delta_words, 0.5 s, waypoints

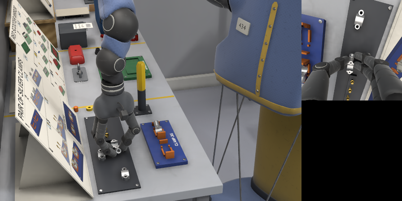R -110 785 1138, 0 100 -1, -93 0 -36, 12, tips 0 -18 176, 15 16 178, -15 16 178. Base. Camera 813, -1 49 87, 100 2 0

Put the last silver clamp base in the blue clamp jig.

R right 1 up 19 cw 1 close 12t500506498i500496499m500496499 B500500500
